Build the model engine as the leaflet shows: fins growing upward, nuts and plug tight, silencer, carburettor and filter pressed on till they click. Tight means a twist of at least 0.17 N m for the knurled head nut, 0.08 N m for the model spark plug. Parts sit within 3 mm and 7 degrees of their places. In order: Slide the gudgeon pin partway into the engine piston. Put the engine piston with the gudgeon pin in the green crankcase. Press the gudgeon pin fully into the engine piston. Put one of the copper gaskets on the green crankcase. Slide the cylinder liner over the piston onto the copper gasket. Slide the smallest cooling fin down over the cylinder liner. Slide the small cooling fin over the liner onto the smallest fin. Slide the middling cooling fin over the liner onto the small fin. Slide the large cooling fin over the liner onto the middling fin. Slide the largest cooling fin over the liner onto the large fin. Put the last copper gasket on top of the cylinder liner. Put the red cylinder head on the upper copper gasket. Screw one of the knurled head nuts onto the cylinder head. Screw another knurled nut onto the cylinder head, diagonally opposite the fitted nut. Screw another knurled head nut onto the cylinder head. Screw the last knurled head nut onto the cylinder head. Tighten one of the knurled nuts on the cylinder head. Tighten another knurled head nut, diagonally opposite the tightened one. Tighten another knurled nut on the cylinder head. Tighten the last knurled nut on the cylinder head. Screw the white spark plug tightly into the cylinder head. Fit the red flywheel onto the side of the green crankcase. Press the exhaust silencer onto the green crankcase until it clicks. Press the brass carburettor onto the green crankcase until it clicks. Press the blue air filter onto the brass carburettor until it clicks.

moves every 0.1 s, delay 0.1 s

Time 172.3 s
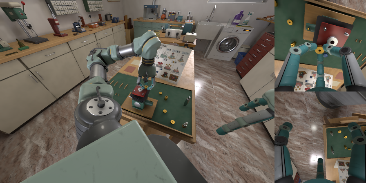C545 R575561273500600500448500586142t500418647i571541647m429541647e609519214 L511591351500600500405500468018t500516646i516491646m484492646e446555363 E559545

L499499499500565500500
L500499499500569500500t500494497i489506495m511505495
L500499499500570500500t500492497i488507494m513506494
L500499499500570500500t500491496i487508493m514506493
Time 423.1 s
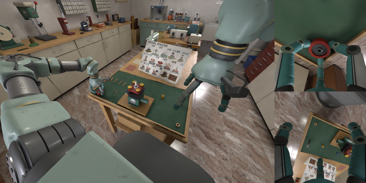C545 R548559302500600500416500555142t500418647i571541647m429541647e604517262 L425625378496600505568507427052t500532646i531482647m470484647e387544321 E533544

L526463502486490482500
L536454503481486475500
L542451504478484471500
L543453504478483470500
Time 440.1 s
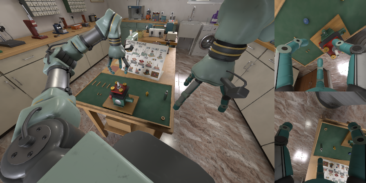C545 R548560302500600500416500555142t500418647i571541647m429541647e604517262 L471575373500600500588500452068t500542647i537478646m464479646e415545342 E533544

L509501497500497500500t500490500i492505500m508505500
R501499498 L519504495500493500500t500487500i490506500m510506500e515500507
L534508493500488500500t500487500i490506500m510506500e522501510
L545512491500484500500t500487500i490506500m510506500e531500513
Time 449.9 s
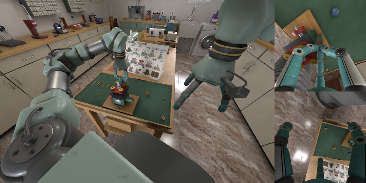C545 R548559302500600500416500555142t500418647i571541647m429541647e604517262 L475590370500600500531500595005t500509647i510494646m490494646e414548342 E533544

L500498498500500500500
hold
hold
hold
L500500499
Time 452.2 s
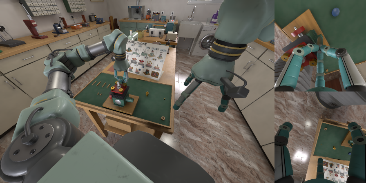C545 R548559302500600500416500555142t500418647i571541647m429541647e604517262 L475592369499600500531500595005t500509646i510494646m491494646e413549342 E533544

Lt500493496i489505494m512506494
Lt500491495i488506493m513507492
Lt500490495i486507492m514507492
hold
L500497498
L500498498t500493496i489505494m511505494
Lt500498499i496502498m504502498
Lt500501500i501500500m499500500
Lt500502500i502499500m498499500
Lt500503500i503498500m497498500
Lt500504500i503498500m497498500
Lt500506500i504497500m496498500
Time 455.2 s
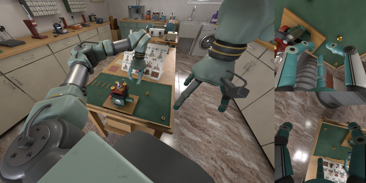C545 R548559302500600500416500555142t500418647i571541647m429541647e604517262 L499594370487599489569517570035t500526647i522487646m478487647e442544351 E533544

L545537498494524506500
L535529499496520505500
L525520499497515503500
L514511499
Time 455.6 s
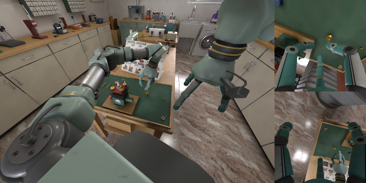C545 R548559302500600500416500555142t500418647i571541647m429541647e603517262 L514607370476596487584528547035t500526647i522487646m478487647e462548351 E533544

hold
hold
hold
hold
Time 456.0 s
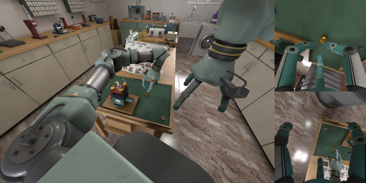C545 R548559302500600500416500555142t500418647i571541647m429541647e603517262 L517610370474596487587529540035t500526647i522487646m478487647e468549351 E533544

L500506499e504509500
L500514500e504515500
L499521500
L500521500
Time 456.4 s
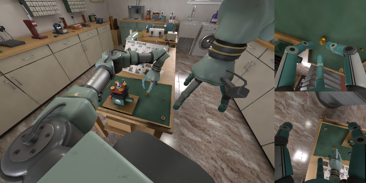C545 R548559302500600500416500555142t500418647i571541647m429541647e603517262 L517613371474596487587529540035t500526647i522487646m478487647e468551351 E533544

L500519499
L500518498
L500517498
L500516498
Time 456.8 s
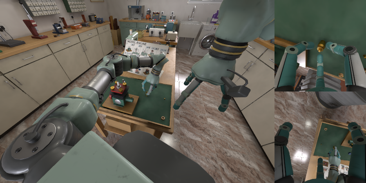C545 R548559302500600500416500555142t500418647i571541647m429541647e603517262 L517621371474596487587529540035t500526647i522487646m478487647e468556351 E533544

L500510499
hold
hold
Lt500496500i497502500m504502500
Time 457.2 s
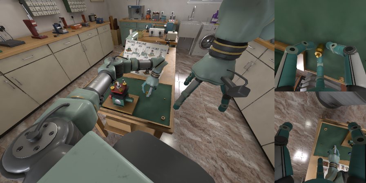C545 R548559302500600500416500555142t500418647i571541647m429541647e603517262 L517624371474596487587529540035t500526647i522487646m478487647e468558351 E533544

Lt500495500i496502500m505503500
Lt500495500i496502500
Lt500495500i496502500m505503500
Lt500495500i496502500m505503500
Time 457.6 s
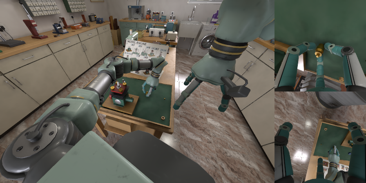C545 R548559302500600500416500555142t500418647i571541647m429541647e603517262 L517624371474596487587529540025t500520647i519489646m482489647e468558351 E533544

Lt500495500i496502500m505503500
Li496503500m501501499
Lt500497498i497502498m505503497
Lt500493496i492505495m510506494
Lt500492496i490505494m512507494
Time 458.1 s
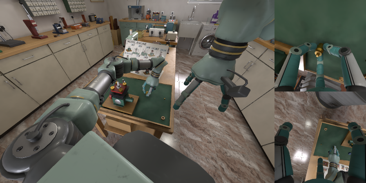C545 R548559302500600500416500555142t500418647i571541647m429541647e603517262 L517624371474596488587529540019t500517647i516491647m485491647e468558351 E533544

Lm510506495
Li491504496
hold
hold
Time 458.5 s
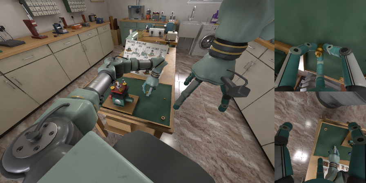C545 R548559302500600500416500555142t500418647i571541647m429541647e603517262 L517624371474596487587529540017t500516646i515491646m485492646e468558351 E533544

L498492497501502500500
L495486494501504500500
L487478488501510500500
L479473482500515501500
L470466474500522501500
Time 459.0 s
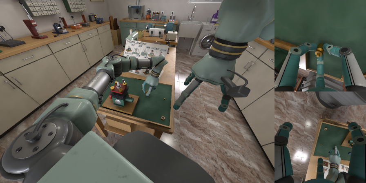C545 R548559302500600500416500555142t500418647i571541647m429541647e603517262 L516621369473596489588529537017t500516646i515491646m485492646e466556351 E533544

L464461469499527501500
L459458466499530500500
L458457465499531500500t500491496i489506495m512507494e455470496
L459460465499530500500t500490495i488506494m513507493e458474494
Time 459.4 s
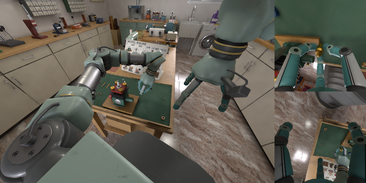C545 R548559302500600500416500555142t500418647i571541647m429541647e603517262 L505609361471596498595529510017t500516646i515491646m485492646e453546352 E533544

L462465468500528501500t500489495i487507494m514508493
L469474473500523501500
L477483480500518501500
L487490487
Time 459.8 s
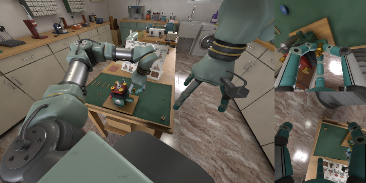C545 R548559302500600500416500555142t500418647i571541647m429541647e604517263 L492598351472596508593529479017t500516646i515491646m486492646e439539350 E533544

L494495493499505501500t500493497i492504496m510505496
hold
hold
Lm510506495
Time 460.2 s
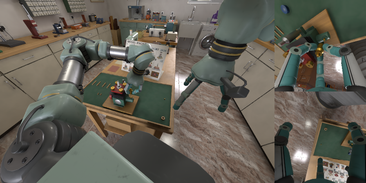C545 R548559302500600500416500555142t500418647i571541647m429541647e604517263 L488596348472596510591529470017t500516646i515491646m485492647e435537349 E533544

hold
L500502498500500498500
L500509498501500496500
L499515498502500494500
L500516498502500494500
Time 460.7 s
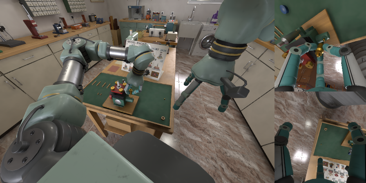C545 R548559302500600500416500555142t500418647i571541647m429541647e603517263 L488597348474596509591528470017t500516646i515491646m485492647e434538349 E533544

L500514498
L500511498
L501509498
L501507499
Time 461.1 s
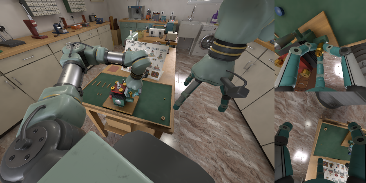C545 R548559302500600500416500555142t500418647i571541647m429541647e604517262 L488602348479597511593524470017t500516646i515491646m485492647e432542348 E533544

L500505499
Li490505496m510506495
L499503499t500491496i488506494m511507494
Lt500490495i487506493m512508493
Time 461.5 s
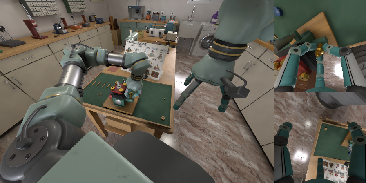C545 R548559302500600500416500555142t500418647i571541647m429541647e604517263 L489604348479597511593524471017t500516646i516491646m486491646e432543349 E533544

Li486507493m513508493
hold
L499501498
L499496498i487507494
L499490498
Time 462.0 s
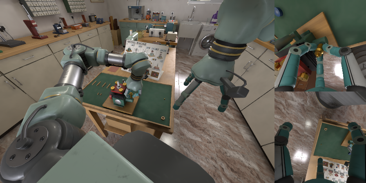C545 R548559302500600500416500555142t500418647i571541647m429541647e603517263 L489604348479597511593524471016t500515646i515491646m486491646e431543349 E533544

L500484499
L500479498t500494497i491504496m509506496
L501478498
L500481498
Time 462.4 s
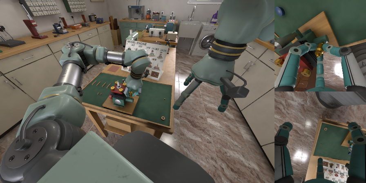C545 R548559302500600500416500555142t500418647i571541647m429541647e604517262 L488599348479597511593524470017t500516646i515491646m485492647e431540348 E533544

L500486499t500493497
hold
hold
hold
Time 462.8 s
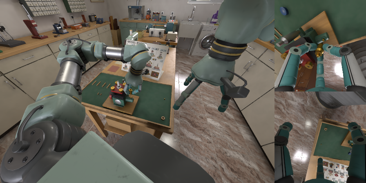C545 R548559302500600500416500555142t500418647i571541647m429541647e604517262 L488596348479597511593524470017t500516646i515491646m485492647e431538348 E533544

hold
L501506498500500499500
L501513498
L500517498
L500516498499500499500
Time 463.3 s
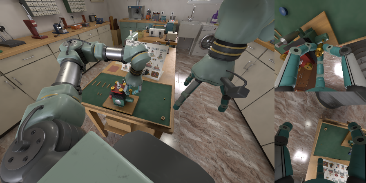C545 R548559302500600500416500555142t500418647i571541647m429541647e604517263 L488597348479597511593523470017t500516646i515491646m485492647e431539348 E533544

L500513498
L500511498
L500508499m511505495
L500507499
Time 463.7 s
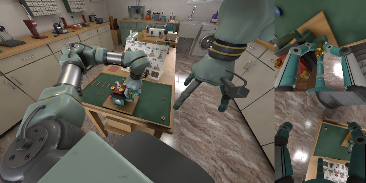C545 R548559302500600500416500555142t500418647i571541647m429541647e604517262 L488603348480598510593522470017t500516646i515491646m485492647e431543348 E533544

hold
hold
hold
hold
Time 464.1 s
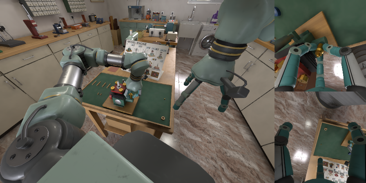C545 R548559302500600500416500555142t500418647i571541647m429541647e604517262 L488605348480598510593522470017t500516646i515491646m486491647e430544348 E533544

L500500498
L500502499
L500503499
L501504499
L501503498
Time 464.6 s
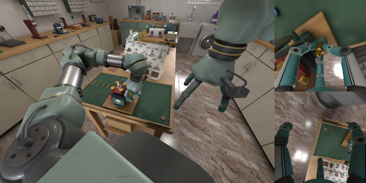C545 R548559302500600500416500555142t500418647i571541647m429541647e604517262 L488606348480598510593522470017t500516646i515491646m486491647e430545348 E533544

L501504498
Lt500493497i489506495m511507494
Lt500492496i488507494m513508493
L500502499t500491496i486508493m514509493
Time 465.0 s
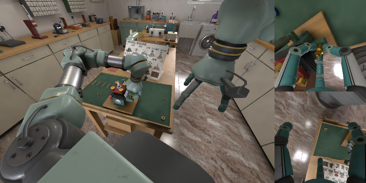C545 R548559302500600500416500555142t500418647i571541647m429541647e604517263 L489607348480598510593522470017t500515646i515491646m486491646e431545349 E533544

hold
hold
L500501499
L500499499
L500498499
L500497499
hold
Lt500492497i489506495m512507494
Lt500494497i491504496m510505495
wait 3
L501499499t500495498i493503497m508504497
Lt500498499i498501499m503501499
Lt500501500i501500500m499500500
Lt500502500i502499500m498499500
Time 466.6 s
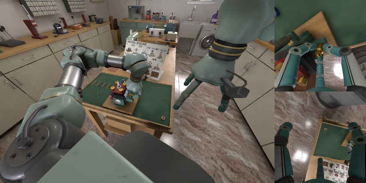C545 R548559302500600500416500555142t500418647i571541647m429541647e604517263 L489606348480598510593522470019t500517646i516490646m485491647e431545349 E533544

Lt500504500i503499500m497499500
Lt500504500i503498500m497498500
L500499498i502499500
Lt500502500m498499499
Lt500502500
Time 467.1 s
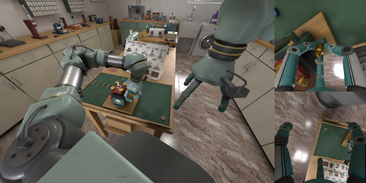C545 R548559302500600500416500555142t500418647i571541647m429541647e604517262 L489607348480598510593522470027t500521646i519489646m481489647e431545348 E533544

Lm499500500
hold
hold
L500489499
L500479498i501500500
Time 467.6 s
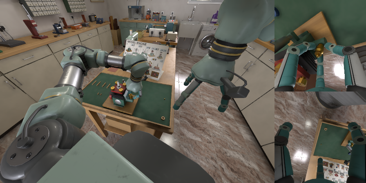C545 R548559302500600500416500555142t500418647i571541647m429541647e604517262 L488606348480598510593522470029t500523646i519489646m480489647e431545348 E533544

L504472497
L509472495
L519473493
L527473491t500505500i504497500m496498500
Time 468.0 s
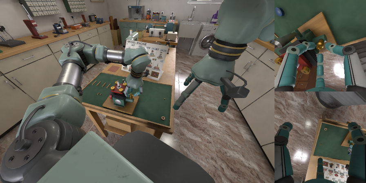C545 R548559302500600500416500555142t500418647i571541647m429541647e604517263 L490599347480598510593522470030t500523646i520489646m480489647e431541348 E533544

L526476493t500507500i506496500m494496500
L518479498m495497500
L504482511500500499500
L491482524499500498500
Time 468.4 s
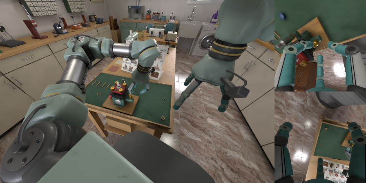C545 R548559302500600500416500555142t500418647i571541647m429541647e603517263 L497590346480598510593522470043t500530646i526485646m475485647e439535349 E533544

L480480539499500497500
L473478550498501497500
L469481558498501497500e473495492
L468487560498501497500
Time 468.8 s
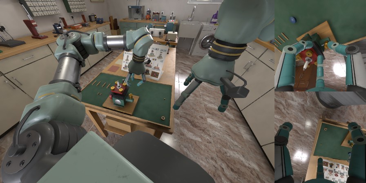C545 R548559302500600500416500555142t500418647i571541647m429541647e604517263 L492585359483598508593518469043t500530646i526485647m474485647e433532347 E533544

L471496555499501497500
L475504547499501497500
L480516538
L483529532
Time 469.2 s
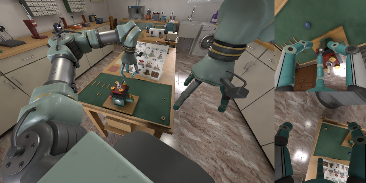C545 R548560302500600500416500555142t500418647i571541647m429541647e604517262 L482584377487599505594514468043t500530646i526485647m474485647e426532345 E533544

L484543530500500499500
L484552530500501498500
L484556529499501498500
L485554527499501498500
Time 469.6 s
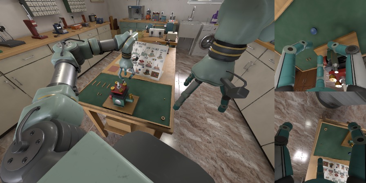C545 R548560302500600500416500555142t500418647i571541647m429541647e604517262 L477599388489599504594512467043t500530646i526485647m474485647e425539346 E533544

L488544522
L491531516
L495516508501500499500
L498506503
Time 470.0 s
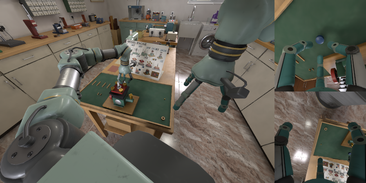C545 R548560302500600500416500555142t500418647i571541647m429541647e604517262 L473614396490599503594510467043t500530646i526485647m474485647e426548347 E533544

hold
hold
hold
L500507498
L500516498
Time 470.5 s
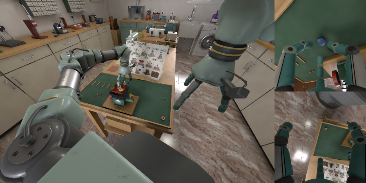C545 R548560302500600500416500555142t500418647i571541647m429541647e604517262 L473615397491599504594510467043t500530646i526485647m474485647e426549347 E533544

L499523498
L500523499
L500520499
L500516499
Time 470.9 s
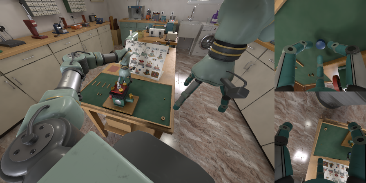C545 R548560302500600500416500555142t500418647i571541647m429541647e604517262 L472622397491599504594510467043t500530646i526485647m474485647e426553347 E533544

L500510499500501500500
hold
hold
Lt500497500i497502500m504502500
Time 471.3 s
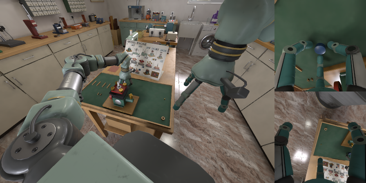C545 R548560302500600500416500555142t500418647i571541647m429541647e604517262 L472626397491599503594510466043t500530646i526485647m474485647e427555347 E533544

L500499498t500496500i496502500m505503499
Lt500496500i496502500
Lt500496500i496502500m505503500
Lt500496500i496502500
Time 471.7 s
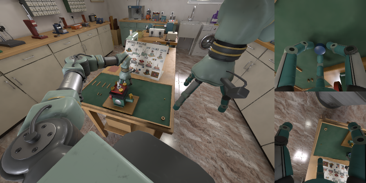C545 R548560302500600500416500555142t500418647i571541647m429541647e604517262 L472626397491600503594510466035t500526646i523487647m478488646e427555347 E533544

Lt500496500i496503500m504502500
Lt500496500i496503500m505503500
Lt500496501i499500500m501500500
Lt500498499i496502498m504502498
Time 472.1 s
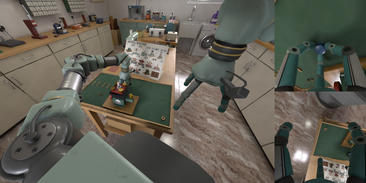C545 R548560302500600500416500555142t500418647i571541647m429541647e604517262 L472626397491600503594510466027t500521647i519489647m482490647e426555347 E533544

Lt500494497i490505495m509505495
Lt500491495i485509492m514509492
Li486508493m514508493
Lt500491496
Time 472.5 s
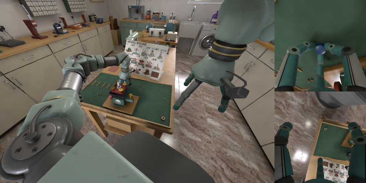C545 R548560302500600500416500555142t500418647i571541647m429541647e604517262 L472626397491600503594510466024t500520646i518490646m483491646e426555347 E533544

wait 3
L501489497
L502479494
L504463487
L506451480
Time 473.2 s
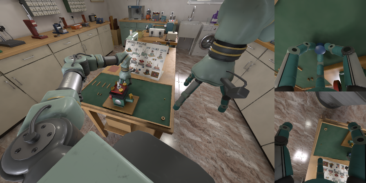C545 R548560302500600500416500555142t500418647i571541647m429541647e604517262 L473623396491600504594510466024t500520646i518490646m483491646e425552347 E533544

L508441474500499500500
L509436471
L510433470
L510434470
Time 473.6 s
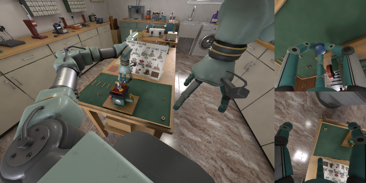C545 R548560302500600500416500555142t500418647i571541647m429541647e604517262 L475607389491600504594510467024t500520646i518490646m483491646e423545346 E533544

L509441470
L510451468
L512465460499499501500
L516476451
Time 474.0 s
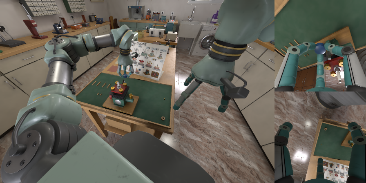C545 R548560302500600500416500555142t500418647i571541647m429541647e604517262 L478587380491600504594510467024t500520646i518490646m483491646e421535344 E533544

L519487443
L520495440500499500500
L518507445
L515518453
